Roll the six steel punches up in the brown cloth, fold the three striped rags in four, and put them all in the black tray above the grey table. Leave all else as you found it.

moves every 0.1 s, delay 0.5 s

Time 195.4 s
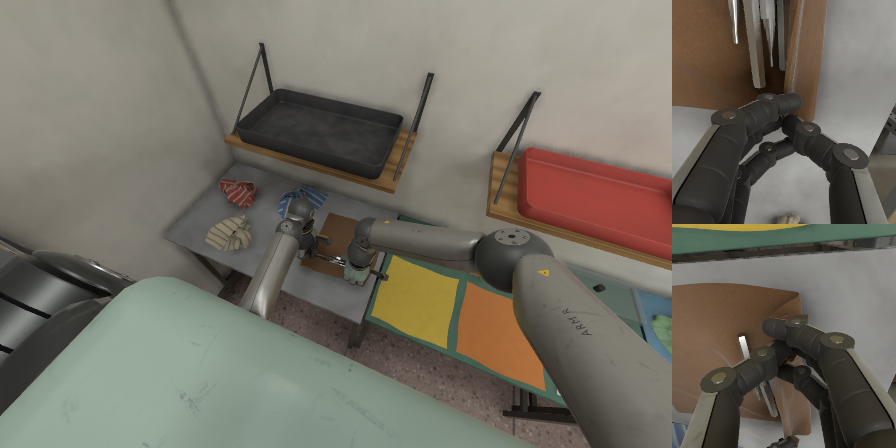C555 R517700336502599515462515409000t500496643i523492641m500511650r477496643e566586291 L472699357498600496462495408000t500507645i523505643m500491648r477506643e450637272 E523554

hold
R501499499
hold
hold
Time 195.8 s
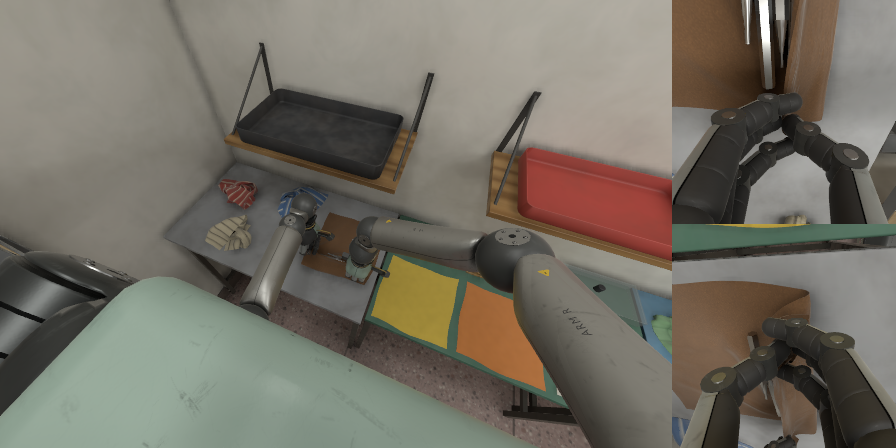C555 R518700339502598518463518409000t500496643i523492641m500511650r477496643e566586291 L474699361498600494462493408000t500507645i523505643m500491648r477506643e451636277 E523554

hold
R502502501 L501502501
R503504503 L502504504
R503504504 L503505505
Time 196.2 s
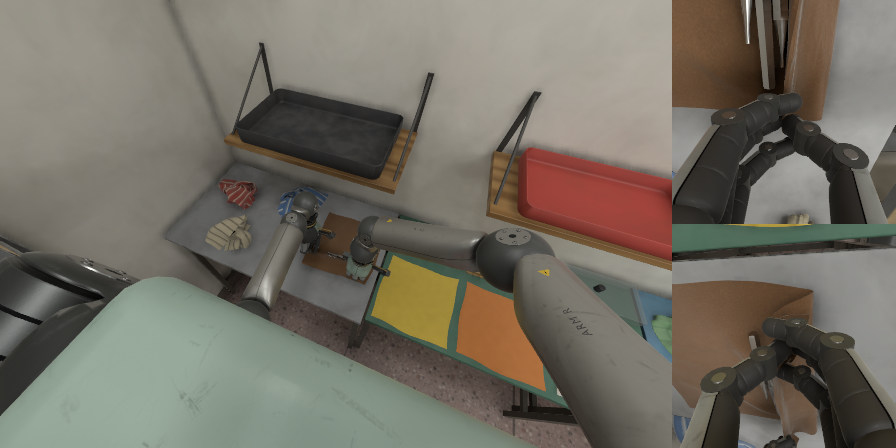C555 R519700340502598519463518409000t500496643i523492641m500511650r477496643e566586291 L474699361497600493462493408000t500507645i523505643m500491648r477506643e451636278 E523554

R503504504 L503505505
R503505503 L502504504
R503504504 L502504504
R504504504 L502504505
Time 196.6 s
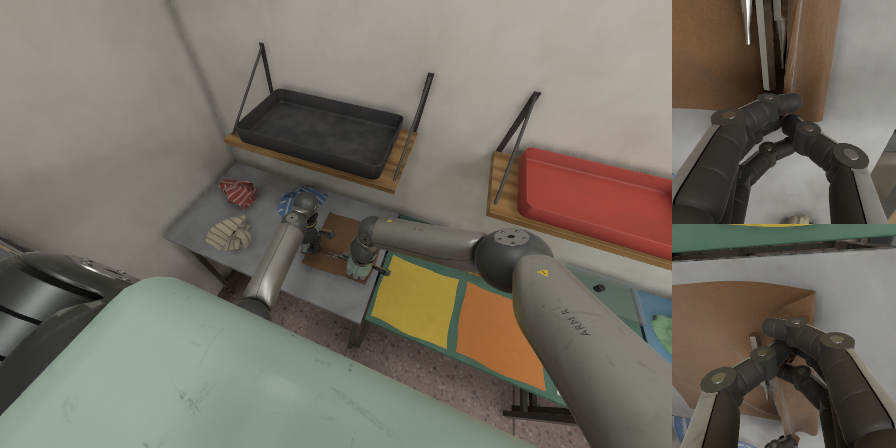C555 R519701341502598519463518409000t500496643i523492641m500511650r477496643e565586291 L474700362497600493462493408000t500507645i523505643m500491648r477506643e452636279 E523554

R504504504 L502504504
L502502502
hold
hold
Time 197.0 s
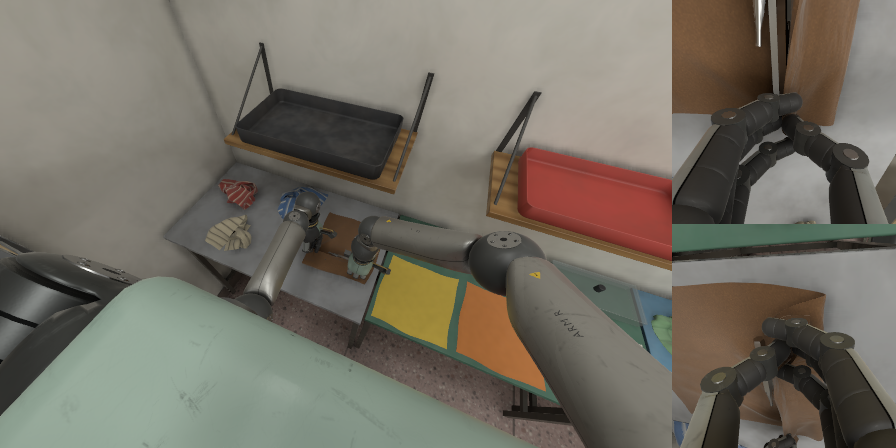C555 R520703343502598519463518409000t500496643i523492641m500511650r477496643e563588290 L475703365497600493462493408000t500507645i523505643m500491648r477506643e452635282 E523554

hold
hold
hold
hold
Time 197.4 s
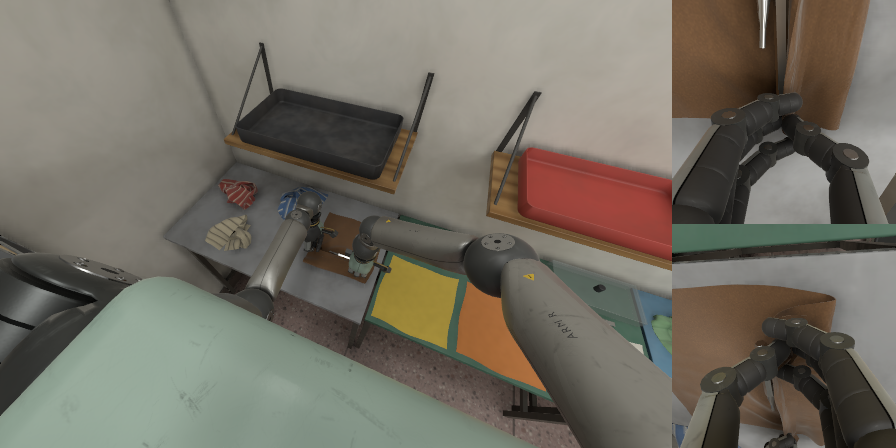C555 R521704345502598519463518409000t500496643i523492641m500511650r477496643e562588290 L476704366497600493462493408000t500507645i523505643m500491648r477506643e452634284 E523554

hold
Rt500509494i500507502m500485493r500503500 Lt500493495i500493502m500507496r500493502
Rt500491500i500519504m500503497r500519503 Lt500508499i500485503m500493498r500481504
Rt500478502i500532505m500514497r500525503 Lt500521501i500471504m500484499r500469504
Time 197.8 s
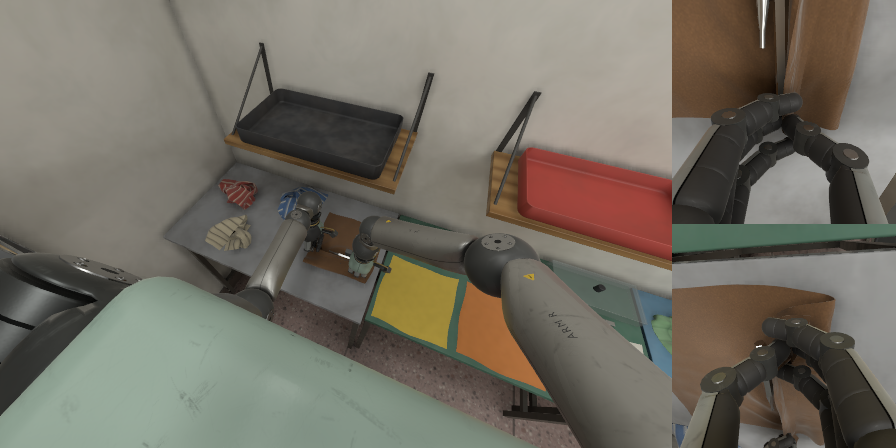C555 R521704345502598519463518409000t500496643i523492641m500511650r477496643e562588290 L476704366497600493462493408000t500507645i523505643m500491648r477506643e452634284 E523554

Rt500475503i500526504r500529503 Lt500524501i500476502m500481499
Rt500478502m500516499 Lt500519501i500483501m500485500r500481501
Rt500488501i500511501m500509500r500511501 Lt500509500i500489500m500493500
Ri500507500
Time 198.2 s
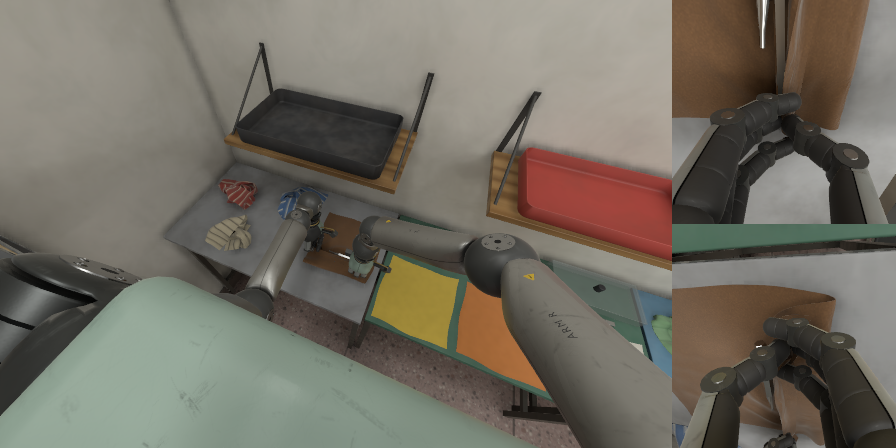C555 R521704345502598519463518409000t500496642i523498643m500511649r477500644e562588290 L476704366497600493462493408000t500507644i523501644m500490647r477500644e452634284 E523554

Rr500501500
hold
hold
hold
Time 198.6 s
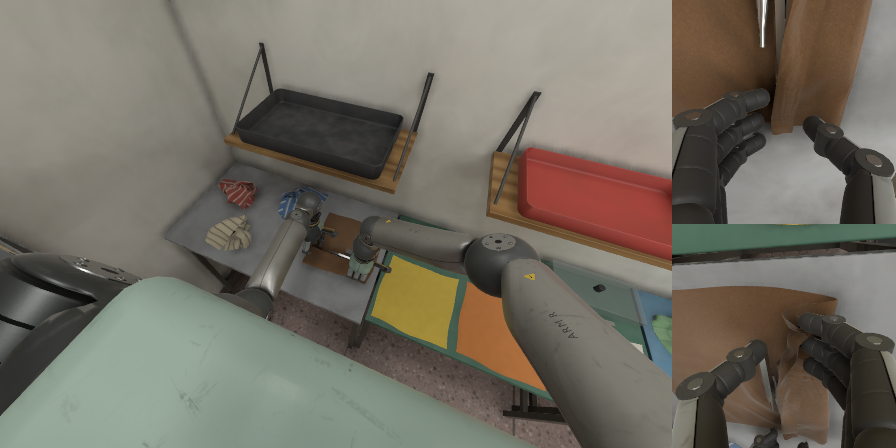C555 R521704345502598519462518409037t500472645i523523647m500527647r477527647e562588290 L476704366497600493462493408039t500529645i523476646m500473646r477474647e452634284 E523554

hold
hold
hold
hold
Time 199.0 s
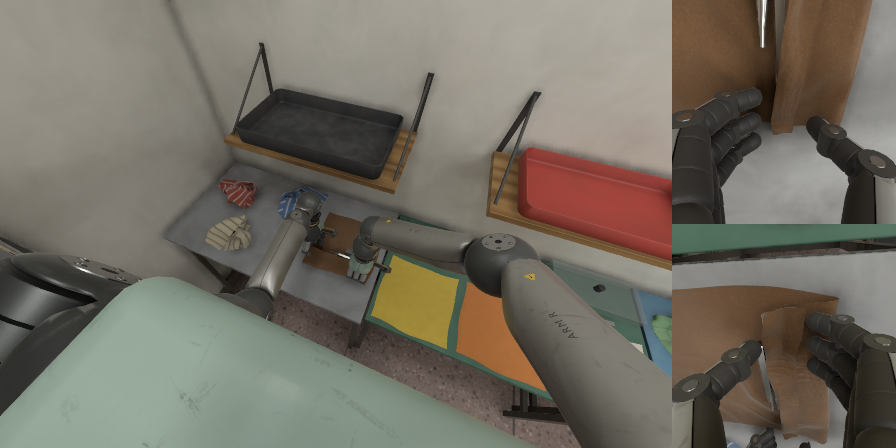C555 R521704345502598519462518409040t500470645i523528647m500528647r477528647e562588290 L476704366497600493462493408039t500529645i523472647m500472647r477472647e452634284 E523554

hold
R501495499501500499500 L500495499502500499500
R501490498502500499500 L500490498504500498500
R501488498503500500500 L500488498504500498500
R502488498503500500500 L500488498504500498500
R502489499502500500500 L500489498504501499500
R502490499502500500500 L500490498504501499500
R501493499 L500492499503500499500
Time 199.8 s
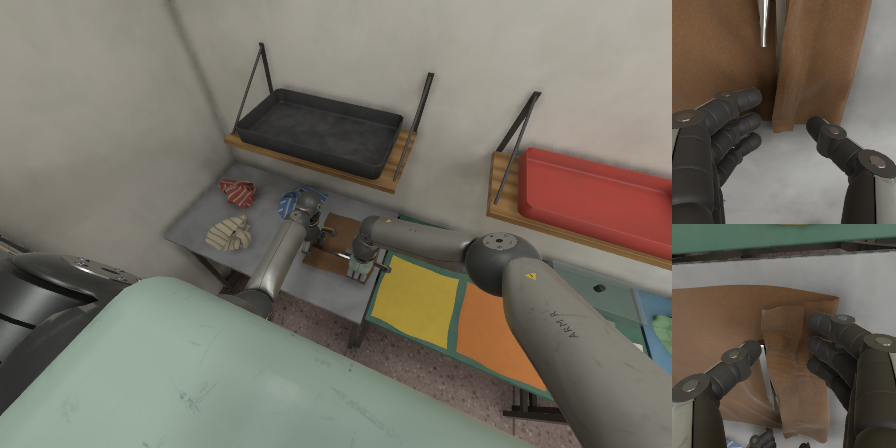C555 R521702344503598520463520409040t500470645i523528647m500528647r477528647e564587290 L476702366499600496462496408039t500529645i523472647m500472647r477472647e452635281 E523554

hold
hold
hold
hold
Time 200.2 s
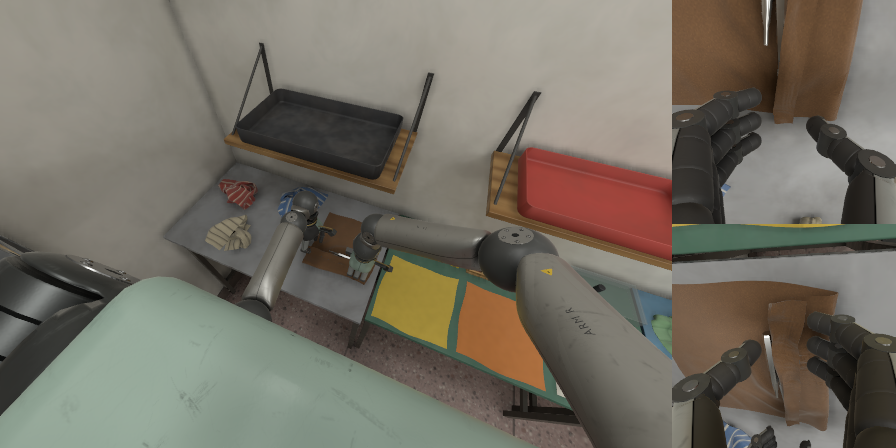C555 R521698344503597524463523410040t500470645i523528647m500528647r477528647e568585291 L476698366501600502461502408039t500529645i523472647m500472647r477472647e451636277 E523554

hold
L501499499
hold
L501499499
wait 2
R506497495500500502500t500497500i500503500m500503500r500503500 L503499495t500503500i500497500m500497500r500497500
R511495491500500505500t500493500i500506500m500507500r500506500 L506500491t500507500i500493500m500493500r500493500
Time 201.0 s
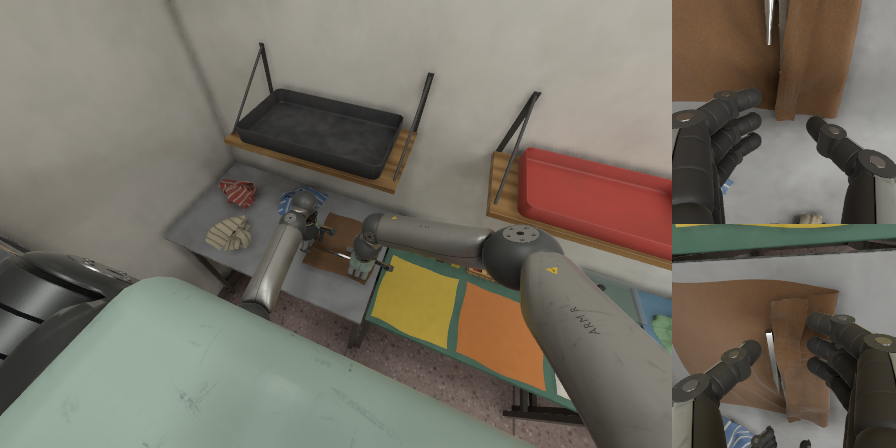C555 R521697344503597524463523410040t500470645i523528647m500528647r477528647e568584291 L476697366501600503462503408039t500529645i523472647m500472647r477472647e451636277 E523554

R513494490501500506500t500490500i500509500m500510500r500510500 L508499489t500510500i500490500m500490500r500490500
R513495490501499506500t500488500i500511500m500511500r500511500e525494496 L507499489t500512500i500489500m500489500r500489500
R512495490500499505500t500487500i500512500m500512500r500512500 L506500488499500500500t500513500i500488500m500488500r500488500
R511495490500499505500t500487500i500512500m500512500r500512500 L506500489t500513500i500488500m500488500r500488500
R512495490500499506500t500487500i500512500m500512500r500512500 L507499490t500513500i500488500m500488500r500488500
R512495490500499506500t500487500i500512500m500512500r500512500 L507500489t500513500i500488500m500488500r500488500
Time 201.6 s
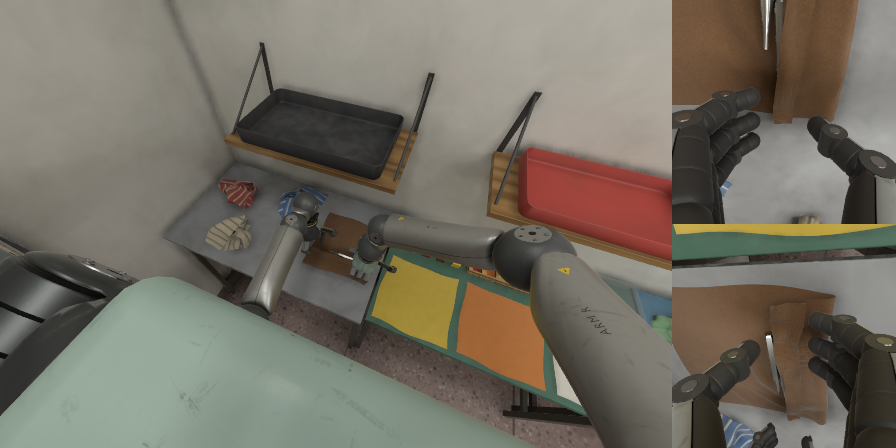C555 R524696342498597524462521410047t500467645i523532647m500532647r477532647e577583289 L478698364501600503462503408046t500533645i523468647m500468647r477468647e452637275 E523554

R512495490500499506500t500487500i500512500m500512500r500512500 L506500488t500512500i500489500m500489500r500489500
R512495490500500506500t500486500i500512500m500512500r500512500 L506499489
R512496490500500505500t500488499i500512499m500512499r500512499 L506499490499500501500
R511497490500499505500t500489499i500511499m500512499r500512499 L506500489
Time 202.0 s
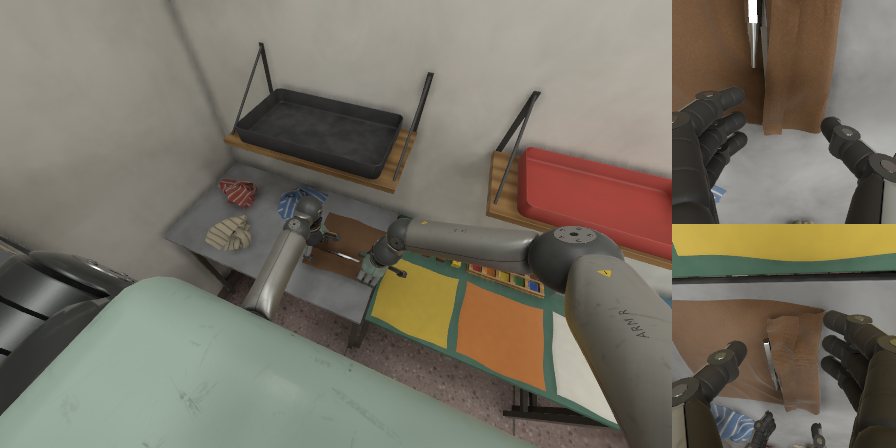C555 R529694338490596524461519410074t500454645i523545647m500545647r477545647e588580286 L480697360501600502462503408074t500546645i523455647m500455647r477455647e451637272 E523554

R511497491500499506500t500490500i500508500m500508500r500508500 L506500489
R511497491499499506500t500490500i500509500m500506500r500506500 L506500489
R510498491499499506500m500505500r500506500 L507499490
R509498492500499505500i500504500m500504500r500504500 L506499490
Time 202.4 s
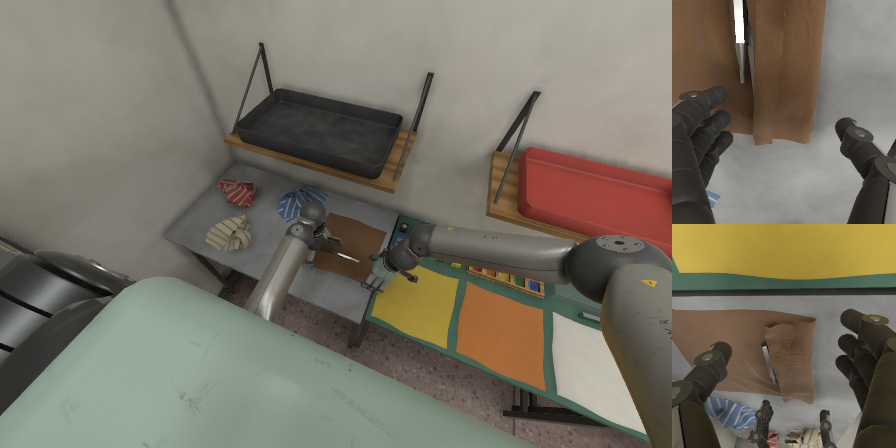C555 R534692334481595524460515410103t500439646i523559647m500560647r477560647e598579282 L483698355501600502462502408097t500558645i523443647m500443647r477443647e451638269 E523554

R510499492500499505500t500498500 L506500489
R509499492499499506500 L506500489499500500500
R509499492499499506500 L505500490
R509499493500500505500 L506500490
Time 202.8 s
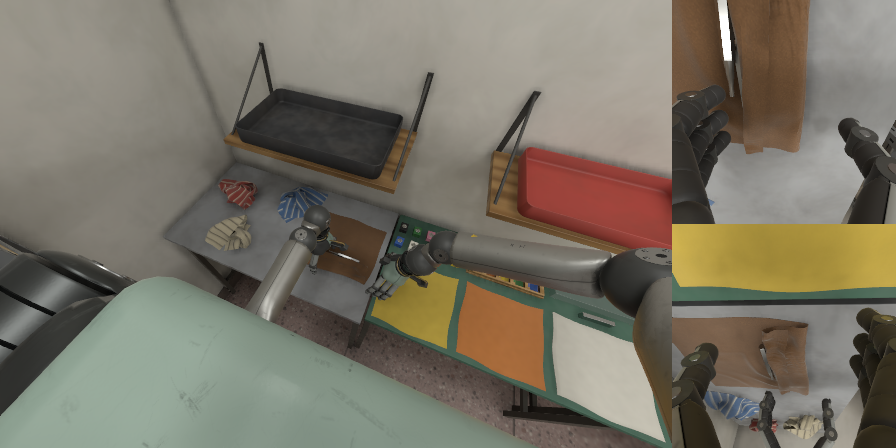C555 R538691330473593523460511409126t500427645i523572647m500571647r477571647e606579276 L486698351500600501462501408099t500559645i523442647m500443647r477443647e450638266 E523554

R509499492499500505500 L506500489
R509499492499499506500 L506500489
R509500493500499506500 L505500490
R509500493500499505500 L505500490
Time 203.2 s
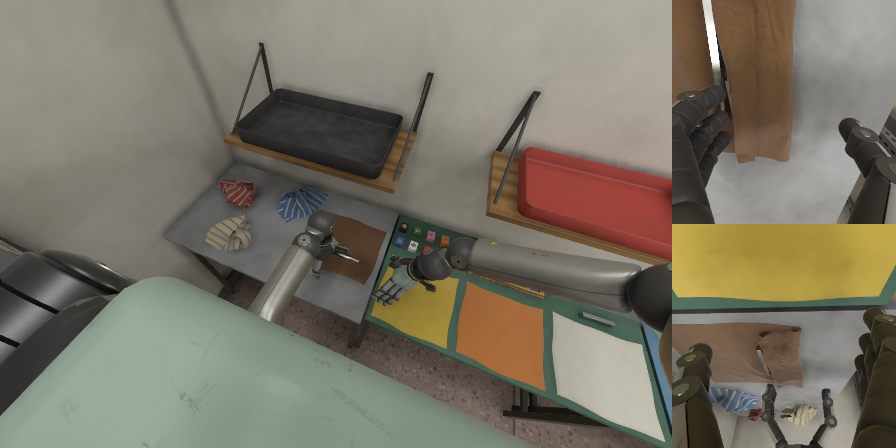C555 R542691327465591521461506408126t500424645i523574647m500574647r477574647e612579271 L488698347500600501462501408099t500559645i523442647m500443647r477443647e449639264 E523554

R505499495 L503499494
L501499498
hold
L499500499499500500500
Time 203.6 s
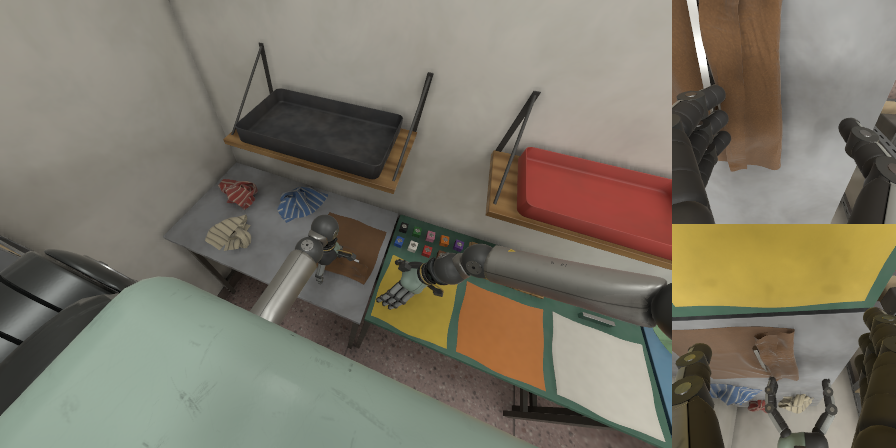C555 R546691324457588520461502408126t500424645i523574647m500574647r477574647e617579266 L491698342500600500462501408099t500559645i523442647m500443647r477443647e449639262 E523554

hold
hold
hold
hold
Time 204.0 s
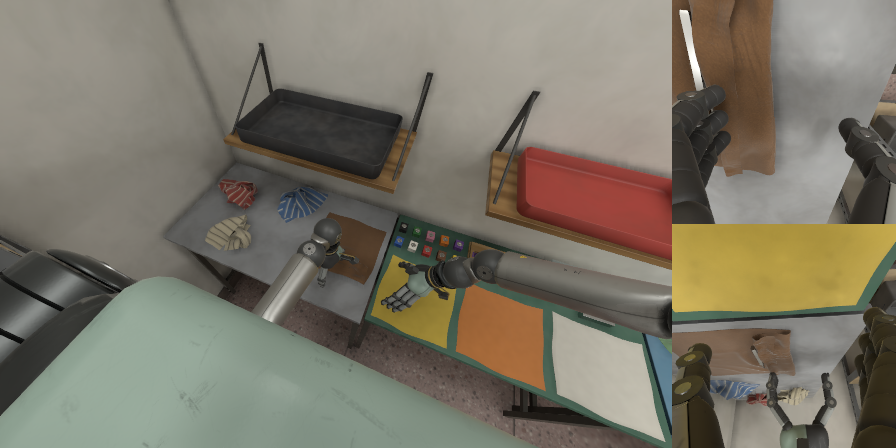C555 R548691323454586520462501408126t500424645i523574647m500574647r477574647e618579264 L492698340500600500462501408099t500559645i523442647m500443647r477443647e448639261 E523554

R499500499 L499499500
L498499500
R499500500
hold
hold
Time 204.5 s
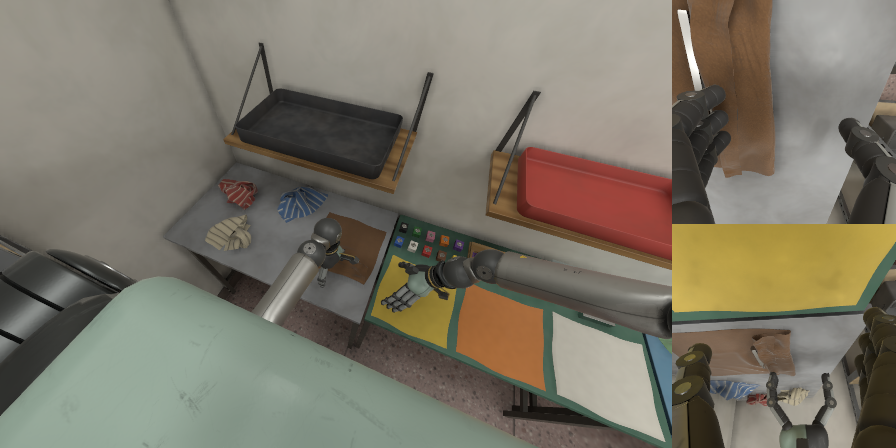C555 R548691323454586520462501408126t500424645i523574647m500574647r477574647e618579264 L492698340500600500462500408099t500559645i523442647m500443647r477443647e449639261 E523554

hold
L501505501
L502509503
L502509502
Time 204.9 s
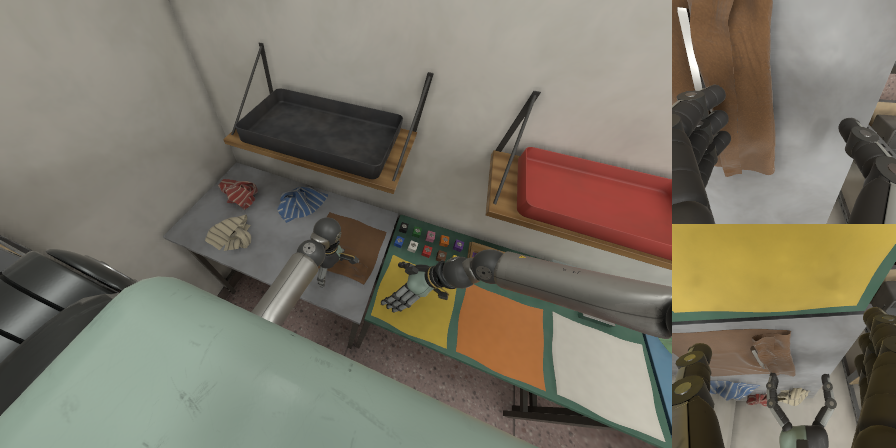C555 R548691323454586520462501408126t500424645i523574647m500574647r477574647e618580264 L492698340500600500462500408099t500559645i523442647m500443647r477443647e449639261 E523554

L502507501
L500505500
L500504500
L500504500
L499503499
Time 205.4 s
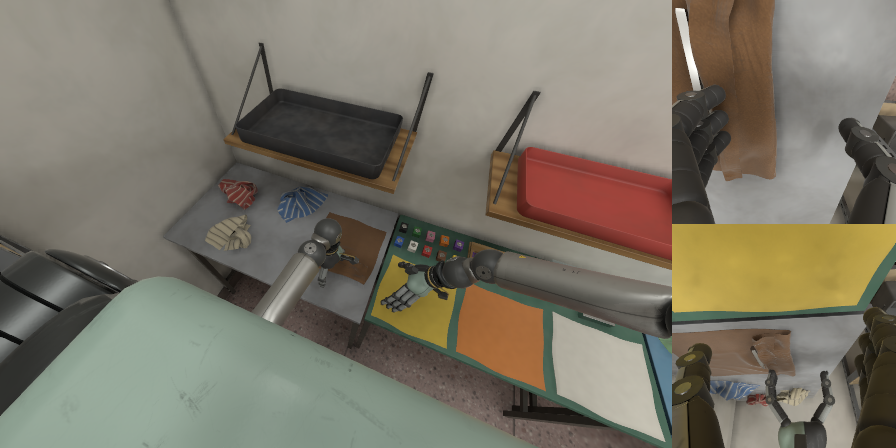C555 R547691323454586520462501408126t500424645i523574647m500574647r477574647e618580264 L493701341500600499462500408099t500559645i523442647m500443647r477443647e449639262 E523554

L499501499
hold
hold
hold
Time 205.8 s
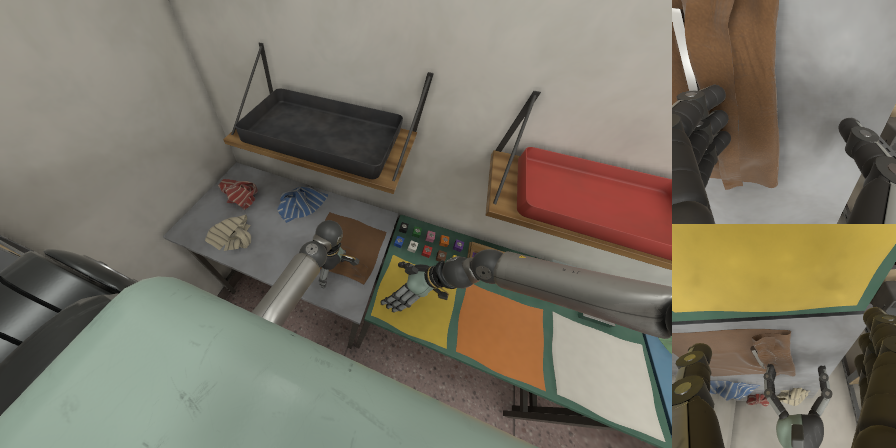C555 R547691323454586520462501408126t500424645i523574647m500574647r477574647e618580264 L493704342500600500462500408099t500559645i523442647m500443647r477442647e449639263 E523554

L500501500
L500502502
L501501503
L502500504r500500499
L502500505
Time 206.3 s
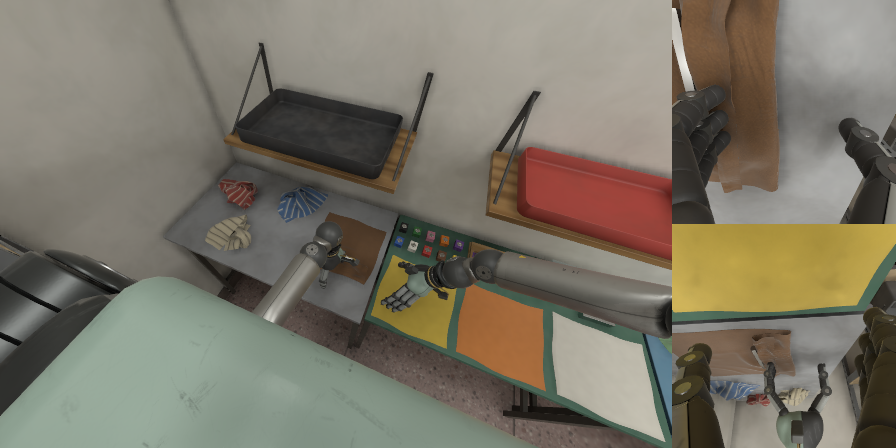C555 R548691323454586520462501408126t500424645i523574647m500574647r477574647e618580264 L493704342500600500462500408099t500559645i523442647m500443647r477442647e449639263 E523554

L502500506r500499499
L502500506
L502500505
L502500505
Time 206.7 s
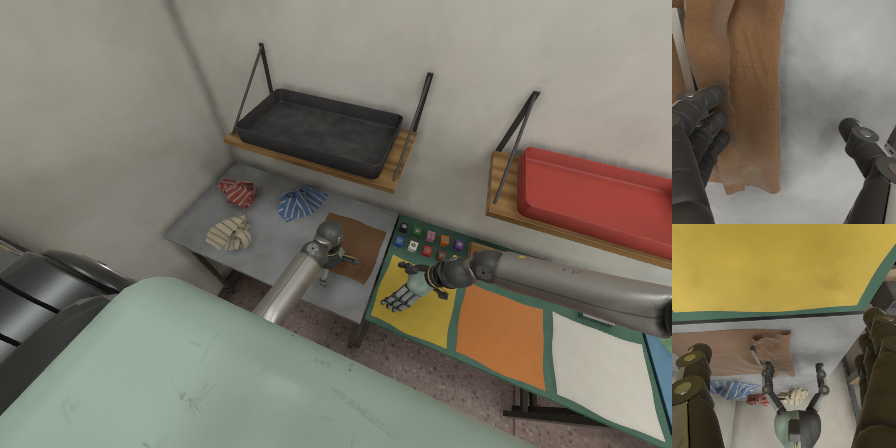C555 R548691323454586520462501408126t500424645i523574647m500574647r477574647e618580264 L494705343500600500462500408099t500559645i523442647m500442647r477443647e450639264 E523554

L502500505
L502500506
L502499505
L501499502
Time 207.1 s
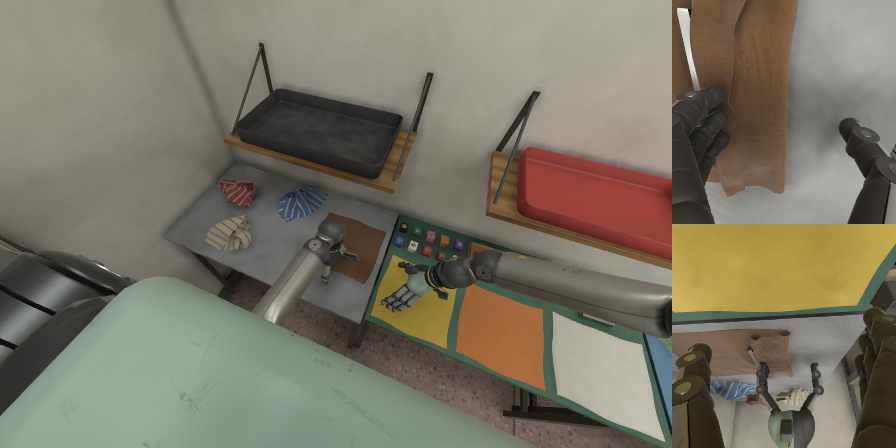C555 R547691323454586520462501408126t500424645i523574647m500574647r477574647e618580264 L495705346500600500462500408100t500559645i523442647m500442647r477442646e451638267 E523554

hold
hold
hold
hold
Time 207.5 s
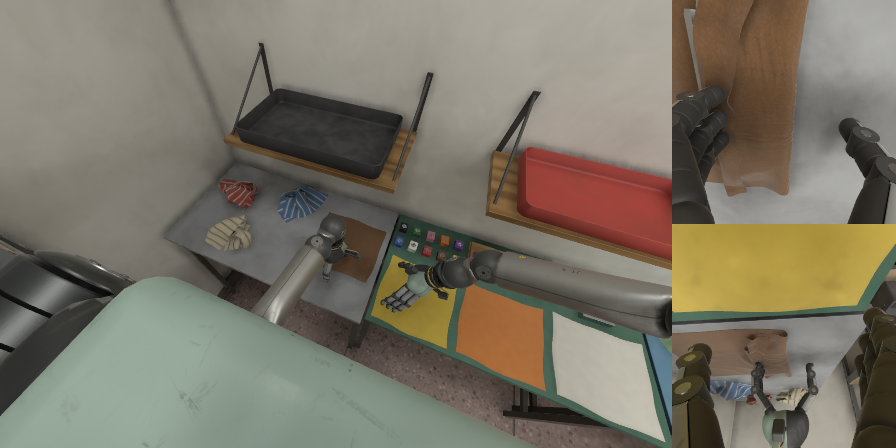C555 R547691323454586520462501408126t500424645i523574647m500574647r477574647e618580264 L496705348500600500462500408100t500560645i523442647m500442647r477442646e452638270 E523554

L500500502
L501500505
L502499506
L502500505
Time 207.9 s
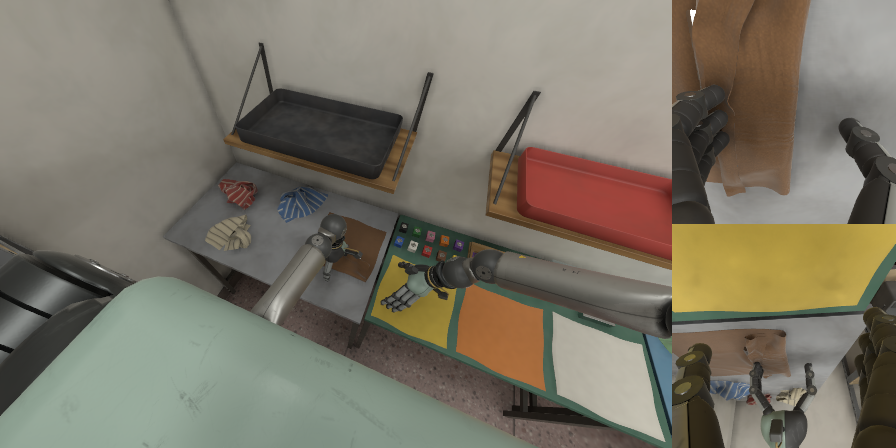C555 R547691323454586520462501408126t500424645i523574647m500574647r477574647e618580264 L496705349500600500462500408100t500560645i523442647m500442647r477442646e453638270 E523554

L502500504
L502500504
L502501505
L501501505m500499500
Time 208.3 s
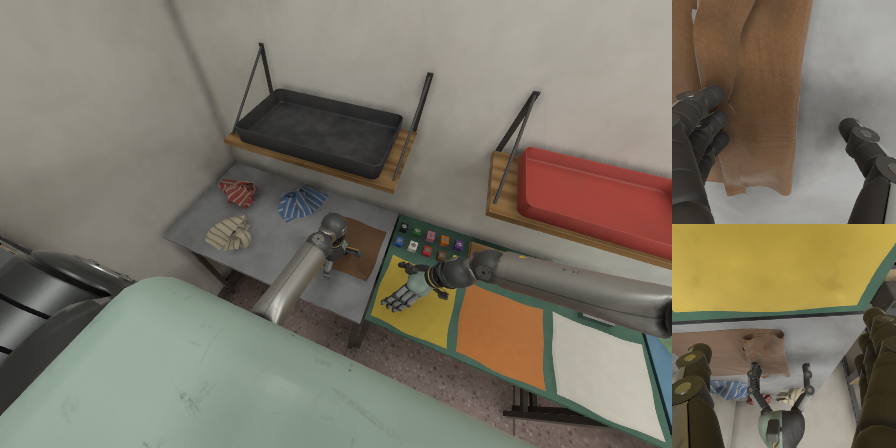C555 R548691323454586520462501408126t500424645i523574647m500574647r477574647e618580264 L497705351500600500462500408099t500560645i523442647m500442647r477442646e453637272 E523554

L501501504
L501501504
L501502504
L501502504
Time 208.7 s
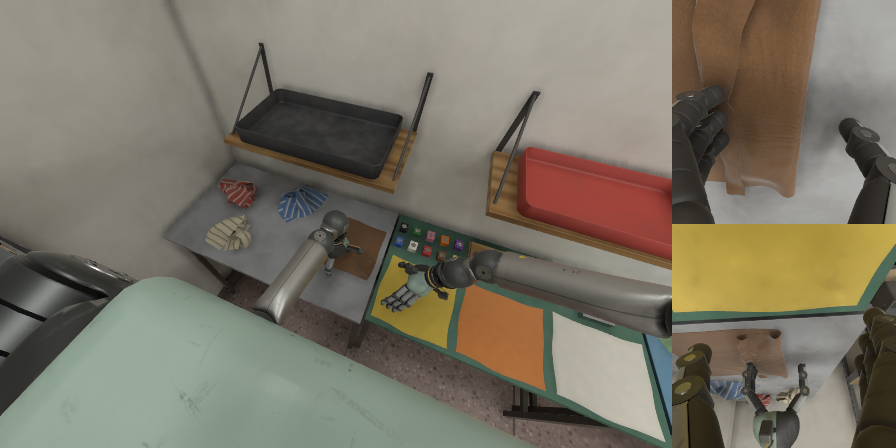C555 R548691323454586520462501408126t500424645i523574647m500574647r477574647e618580264 L498705353501600500462500408099t500560645i523442647m500442647r477442646e455637274 E523554

L501502503
L501502503
L501502503m500501500
L501502503
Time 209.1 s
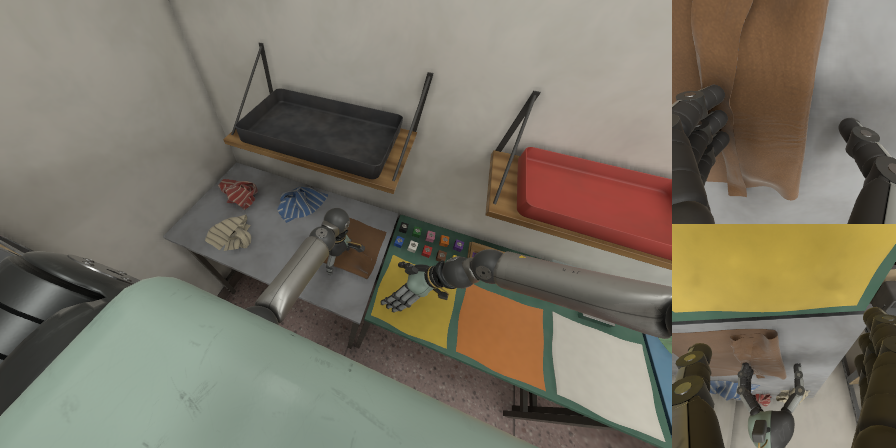C555 R547691323454586520462501408126t500424645i523574647m500574647r477574647e618580264 L499705355501600500462500408100t500560645i523442647m500442647r477442646e456636276 E523554

L501502503
L501501503
L500500502
hold
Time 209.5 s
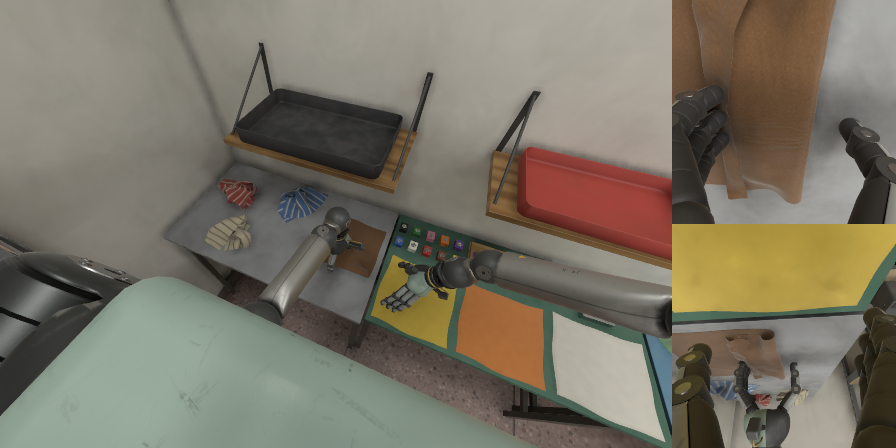C555 R547691323454586520462501408126t500424645i523574647m500574647r477574647e618580264 L500706357500600500462500408101t500560645i523442647m500441647r477442646e457635278 E523554

hold
L499501498502500500500
L499502498503500499500
hold
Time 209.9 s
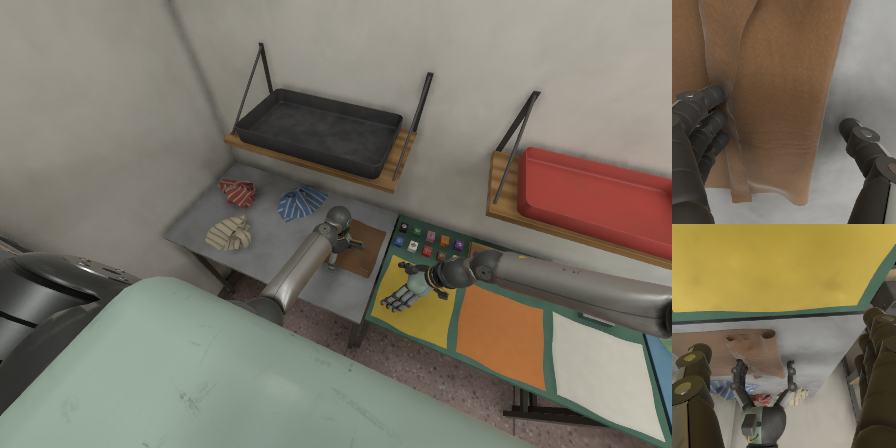C555 R547691323454586520462501408126t500424645i523574647m500574647r477574647e618580264 L500707358500600499462500408100t500560645i523442647m500442647r477442646e457635280 E523554

hold
hold
hold
L499499498t500497500i500503500m500503500r500505501
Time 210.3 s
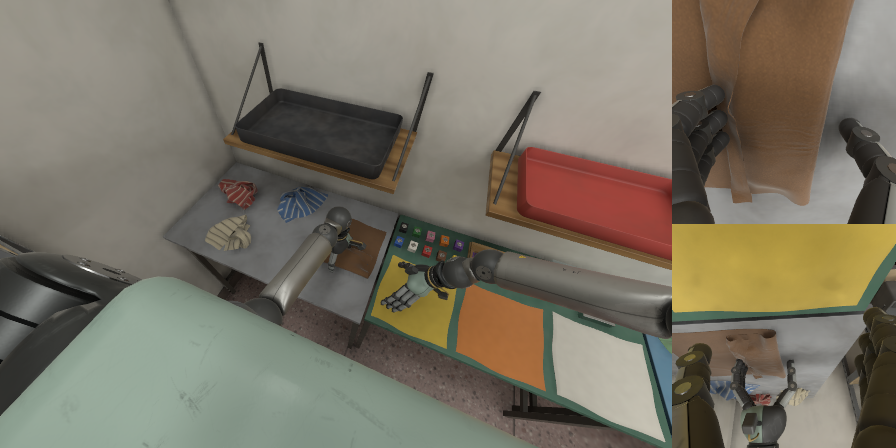C555 R547691323454586520462501408126t500424645i523574647m500574647r477574647e618580264 L500708358501600502462502408100t500560645i523442647m500442647r477442646e456635278 E523554

L498499496t500494500i500507500m500507500r500509501
L498500496t500490500i500510500m500510500r500511501
L498500497t500490500i500511500m500512500r500512500
L498500497t500492500i500512500m500512500r500511500
L498499496t500494500i500511500m500512500r500510500
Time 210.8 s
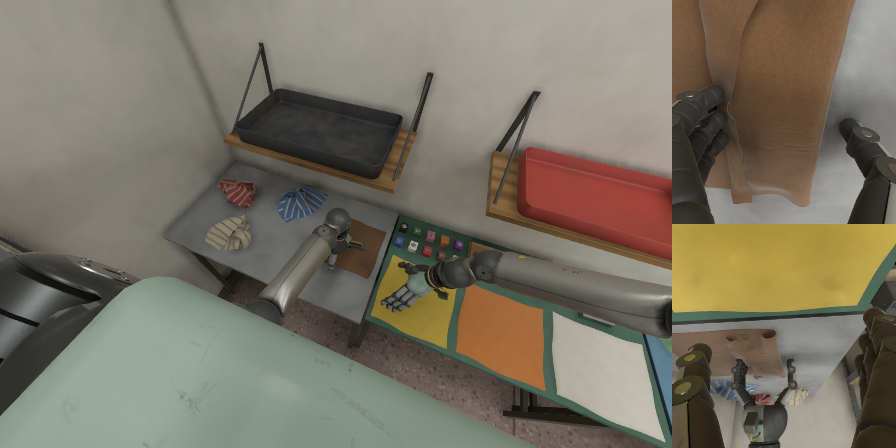C555 R547691323454586520462501408126t500424645i523574647m500574647r477574647e618580264 L500708358501600502462502408099t500559645i523442647m500442647r477442646e456635278 E523554

L498499496t500494500i500505500m500505500r500504500
L498500496t500492500i500505500m500505500r500499500
L498500496t500503500m500505500
L498500496m500501500
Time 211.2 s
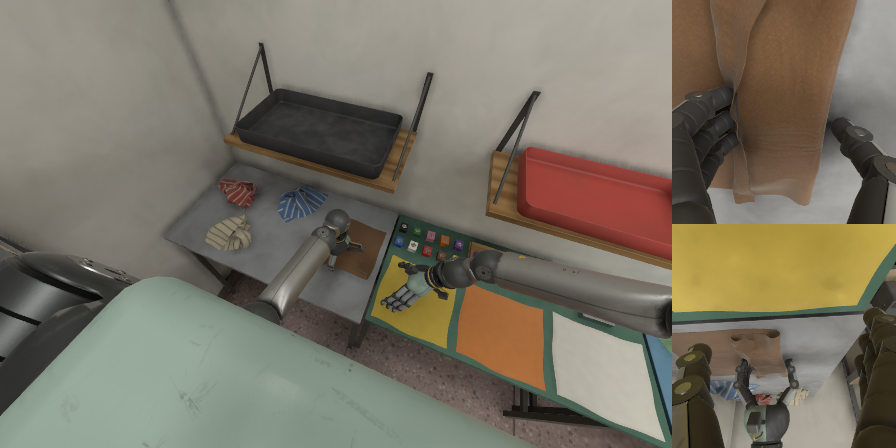C555 R547691323454586520462501408126t500424645i523574647m500574647r477574647e618580264 L499708357501600502462502408080t500550645i523453647m500452646r477455647e456636277 E523554

L498500496t500495500i500502500m500503500r500503500
L498500497t500491500i500503500m500504500r500505500
L498500497t500490500
L498500497t500493500r500504500
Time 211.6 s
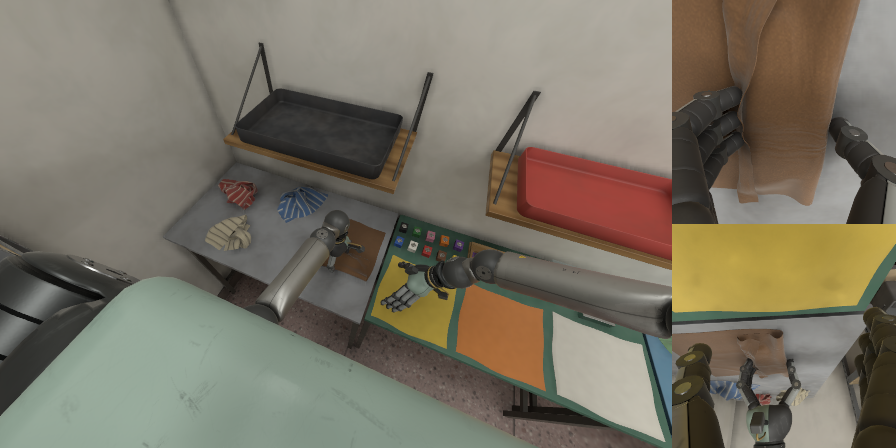C555 R547691323454586520462501408126t500424645i523574647m500574647r477574647e618580264 L499708356501600502462503408078t500550645i523457647m500454646r477455647e455636276 E523554

L498500497
L499500498
R499499499
hold
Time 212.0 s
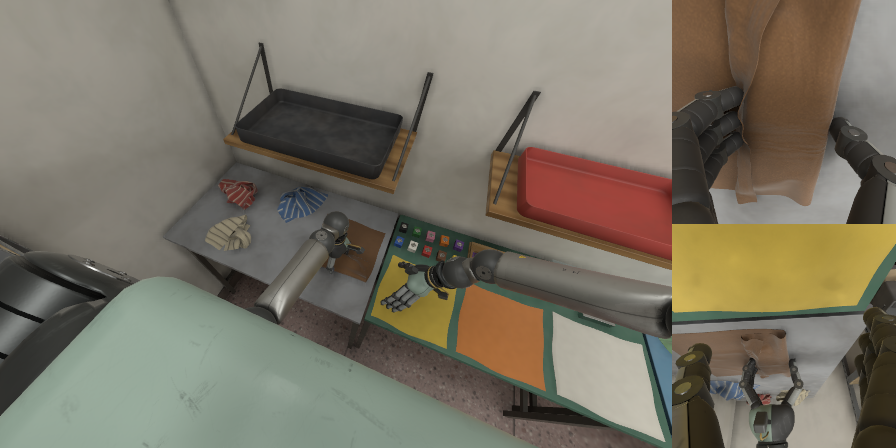C555 R547691323454586520462501408126t500424645i523574647m500574647r477574647e618580264 L499708355501600502462503408077t500549645i523458647m500454646r477456647e454637275 E523554

hold
hold
hold
hold
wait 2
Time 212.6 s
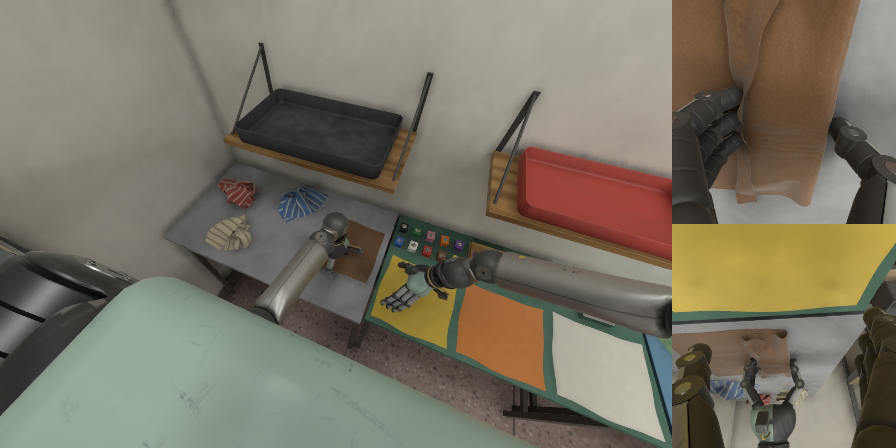C555 R547691323454586520462501408126t500424645i523574647m500574647r477574647e618580264 L498708354501600502462503408077t500549645i523458647m500454646r477456647e454637274 E523554

L499499499498500501500
L500498500496500502500
L500498500496500502500
L500498500496500502500
L500497500495500502500
L500497500495500502500t500494500r500504500
L499498500496500501500m500504500
L499497500496500501500t500495499i500503499r500504499
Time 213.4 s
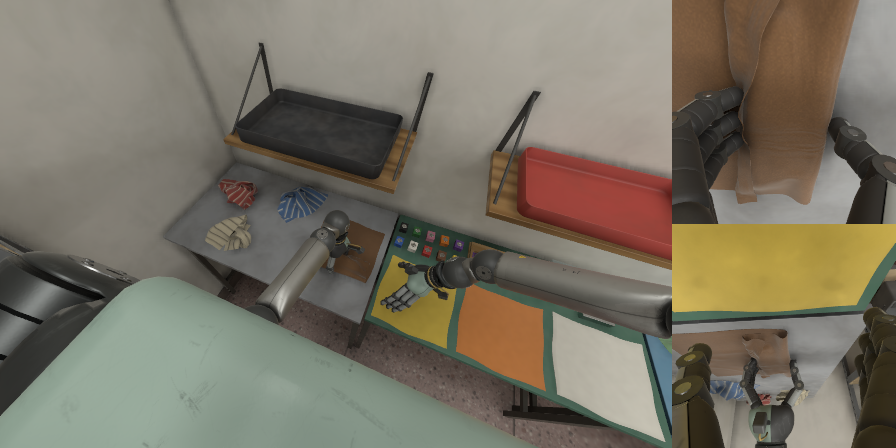C555 R547691323454586520462501408126t500424645i523574647m500574647r477574647e618580264 L498707354499600498462498408076t500549645i523458647m500455646r477456647e456636277 E523554

L500497500495500502500m500504500r500504499
L500497500495500502500t500495500i500504500m500505500r500505500
L500498501496500502500t500496500i500505500m500506500r500505500
L500498500496500502500t500499500i500499500m500502500r500500501
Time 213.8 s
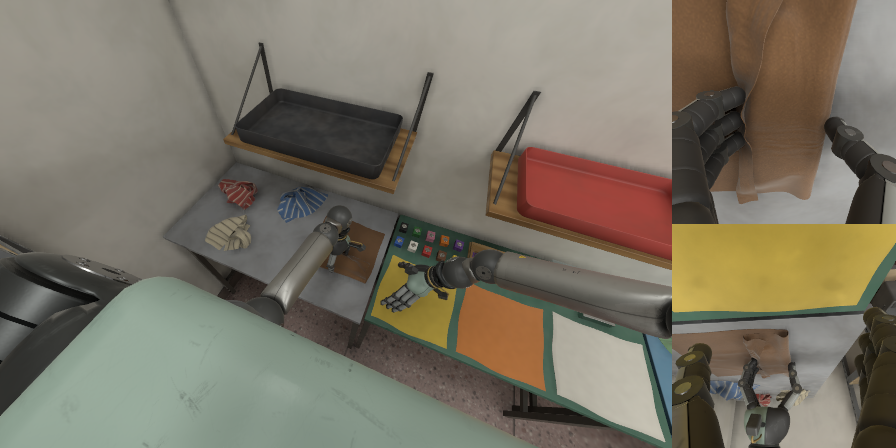C555 R547691323454586520462501408126t500424645i523574647m500574647r477574647e618580264 L498707354497600492462491408071t500545645i523459647m500456646r477457647e458635280 E523554

Li500498500m500502500r500499500
Lr500498500
Lt500501500
hold
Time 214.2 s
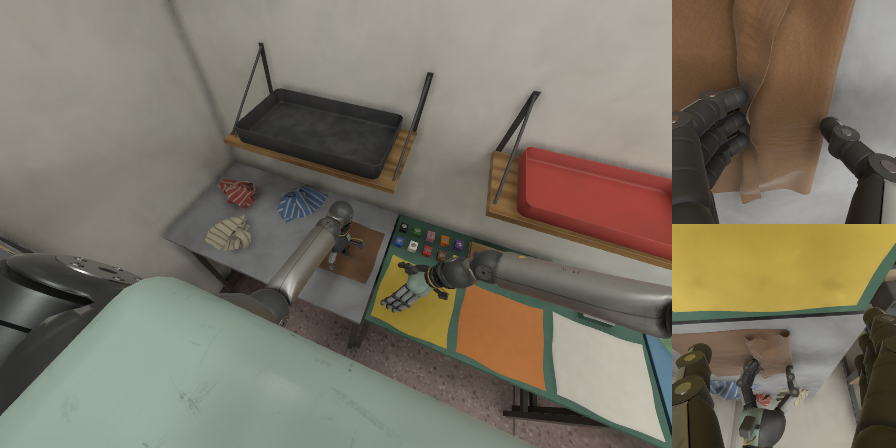C555 R547691323454586520462501408126t500424645i523574647m500574647r477574647e618580264 L499706355494599485462483409063t500540645i523463646m500460646r477462646e461633284 E523554

Rt500502500i500498500m500498500r500499500 L499498499t500499500i500501500r500501500
Rt500505500i500495500m500495500r500495500 L499492500503500499500t500495500i500505500m500505500r500505500
Rt500508500i500492500m500492500r500492500 L499485501506500497500t500492500i500508500m500508500r500509500
Rt500510500i500490500m500490500r500490500 L498485504508501496500t500489500i500511500m500511500r500511500
Rt500510500i500490500m500490500r500490500 L497488507510502495500t500488500i500512500m500512500r500512500
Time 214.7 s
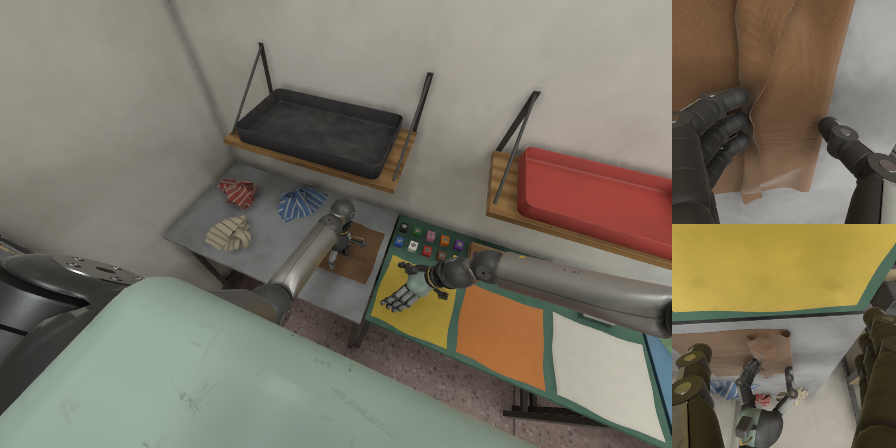C555 R547691323454586520462501408126t500424645i523574647m500574647r477574647e618580264 L499706355493598483462481409063t500540645i523461646m500460646r477461647e462632286 E523554

Rt500508500i500489500m500489500r500489500 L497493508511502495500t500498500i500501500m500501500r500501500
Rt500507499i500489499m500489499r500490499 L497496507512503494500t500491498i500504499m500504499r500505499
Rt500506500i500489500m500489500r500489500 L497496508512504494500t500498500i500501500m500502500r500502500
Rt500506500i500489500m500489500r500489500 L496496509513504494500t500496500i500504500m500505500r500505500
